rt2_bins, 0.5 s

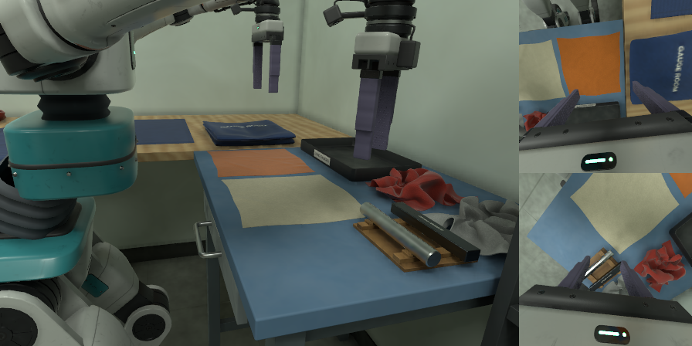R 504 -264 963, 0 0 -100, 81 59 0, 73. L 485 221 1022, 0 0 -100, 0 100 0, 128. Base. Camera 163 -715 1087, 30 90 -31, 95 -31 3

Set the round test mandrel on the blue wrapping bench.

0 132 99 118 128 126 64 132 128 128 128 128 128 128 0 128 128 128
